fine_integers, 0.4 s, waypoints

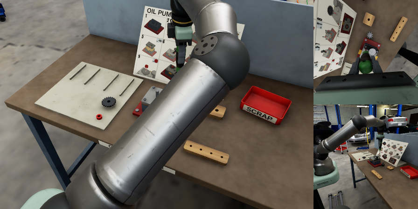R 638 26 250, 0 0 -100, -89 -46 0, 33. Camera -47 -217 741, 64 31 -70, 43 -90 -1
63818,2617,25044,-26854,16253,-14,3256

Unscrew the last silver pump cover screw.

63604,2639,24995,-16907,26446,-26,0
